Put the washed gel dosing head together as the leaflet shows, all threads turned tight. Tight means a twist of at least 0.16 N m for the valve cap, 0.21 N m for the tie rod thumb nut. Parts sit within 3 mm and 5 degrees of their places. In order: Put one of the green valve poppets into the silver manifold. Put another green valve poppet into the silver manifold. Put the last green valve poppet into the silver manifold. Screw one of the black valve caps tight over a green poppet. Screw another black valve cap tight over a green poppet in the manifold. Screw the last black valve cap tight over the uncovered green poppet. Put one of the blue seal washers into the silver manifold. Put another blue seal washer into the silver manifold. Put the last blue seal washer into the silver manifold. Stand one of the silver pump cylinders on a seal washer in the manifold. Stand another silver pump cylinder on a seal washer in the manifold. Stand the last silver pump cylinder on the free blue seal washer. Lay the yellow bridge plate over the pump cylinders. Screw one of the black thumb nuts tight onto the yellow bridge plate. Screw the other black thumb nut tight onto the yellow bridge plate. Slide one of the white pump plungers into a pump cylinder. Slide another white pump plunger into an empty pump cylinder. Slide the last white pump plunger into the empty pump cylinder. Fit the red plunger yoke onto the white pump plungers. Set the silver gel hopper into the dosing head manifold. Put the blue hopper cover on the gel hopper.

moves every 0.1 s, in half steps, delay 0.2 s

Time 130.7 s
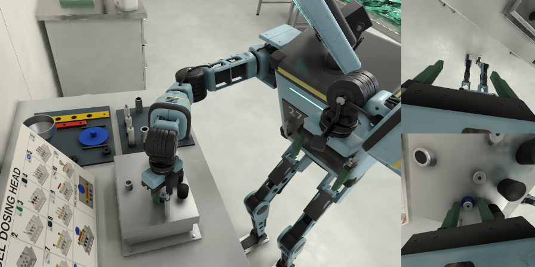C541 R484680385500600500566500575042e500629461 L573624367500600500443500583110e628589317

R500434561500496500500
R501448585500494500500
R501472599500492500500e469492597
R503490605500492498500
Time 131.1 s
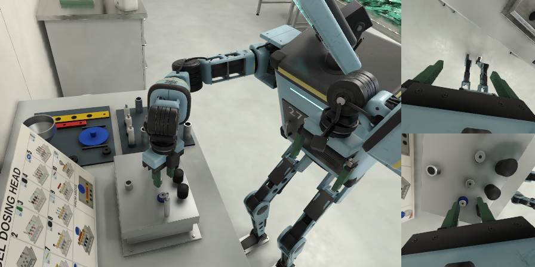C541 R485667396499600499564501577042e495625473 L573624367500600500443500583110e628589317

R502500609502492498500
R502510611502492498500
R502516607502494500500
R502518607500494500500
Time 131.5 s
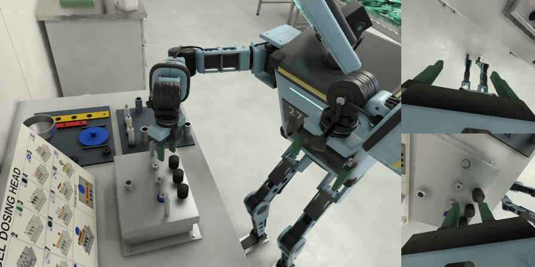C541 R485666419500600500559501581042e491626496 L573624367500600500444500583110e628589317

R502518607500492500500e513500606
R502520607502492498500
R500520607502492500500
R501518605500494500500
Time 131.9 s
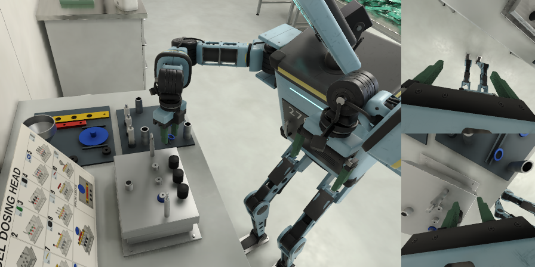C541 R486670443500600500555500584042e494627519 L573624368500600500444500583110e628589317

R503520605500494500503
R503522605500492500500
R501526603502492500500
R501532603502494498500
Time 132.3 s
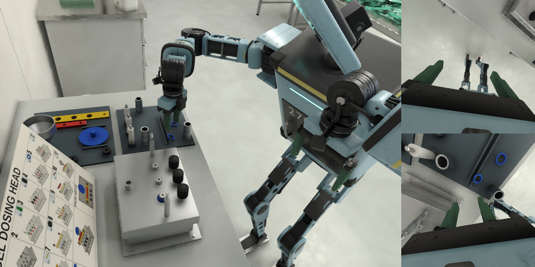C541 R486675468499600499549501587045e503626541 L573624368500600500443500583110e628589317

R501542599502494498500
R500552593500492500500
R501558575
R500560550
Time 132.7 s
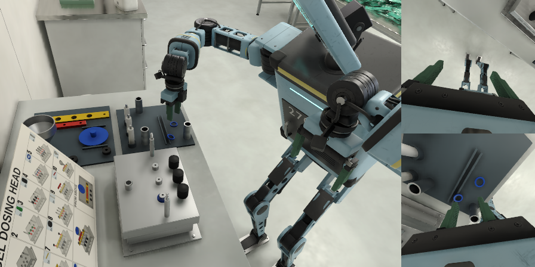C541 R486683486500600500545500589045e516622558 L573624368500600500443500583110e628589317

R499552526502498500500
R499536510
R500522502
R500512500
